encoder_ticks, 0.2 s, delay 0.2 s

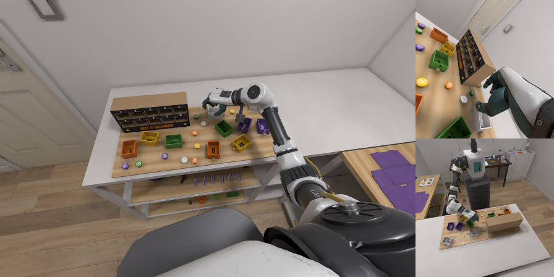R joints 25 29 84 -108 65 121, 564 -206 120, 34 20 -92, 59 72 37, 24, tips 15 20 125, 15 74 125, 6 44 74, -10 40 66, -22 39 60. Torso joints 329. Base. Camera 86 -28 619, 55 -19 -81, -31 -95 1
2332,2378,2999,815,2791,3426,24,15,20,125,15,74,125,6,44,74,-10,40,66,-22,39,60,329,0,0,2048

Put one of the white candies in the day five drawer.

2469,2244,2826,526,2963,3463,23,15,20,125,15,73,125,6,44,74,-10,41,66,-21,39,60,329,0,0,2048
